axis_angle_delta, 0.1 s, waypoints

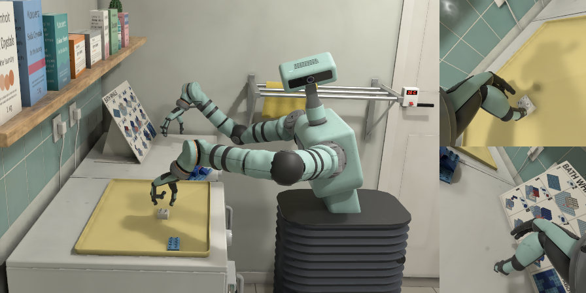R 640 -414 926, -1 0 -100, 86 51 -1, 64, tips 13 1 104, 18 78 105, 3 78 105. L 620 289 906, -1 -9 -100, -100 8 0, 22, tips 13 -16 104, 13 -64 105, 5 -36 63. Base. Camera 497 1695 1527, -3 -95 -30, -100 2 4

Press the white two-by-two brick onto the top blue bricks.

right position: 0.0 0.0 0.0; rotation: 0.97 -0.20 0.15 0.1; gripper: 6.4; thumb: -0.1 0.0 0.0; index: 0.0 0.0 0.0; middle: 0.0 0.0 0.0
left position: 0.0 -0.1 -0.6; rotation: 0.99 -0.11 -0.01 4.4; gripper: 2.3; thumb: 0.0 0.1 0.0; index: 0.0 -0.1 0.0; middle: -0.1 0.0 0.0
base: 0.0 0.0 0.0
